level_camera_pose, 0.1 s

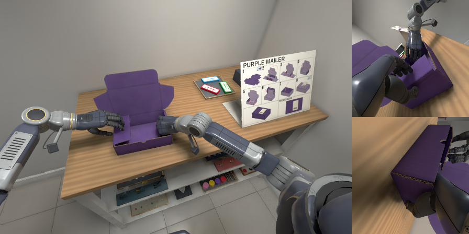R -40 549 472, -6 63 77, -98 12 -17, 5, tips 13 39 122, 21 59 125, 4 59 124, -12 58 121, -28 59 110. L -252 491 391, 37 89 26, -87 43 -22, 41, tips 16 -29 122, 21 -83 126, 4 -86 125, -12 -88 121, -27 -89 109. Base. Head -13 46. Camera 572, 0 72 69, 100 0 0
R490637368494563577402512483005t500500500i500500500m500500500r500500500l500500500 L437623348537589526413543478041t500500500i500500500m500500500r500500500l500500500 B500500500 E500500

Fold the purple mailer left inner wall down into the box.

R490639369494562578402513483000t504516493i499492496m500498499r500498499l500501500 L438626350533589533410540483025t500491498i500511498m500509499r500510500l500509500
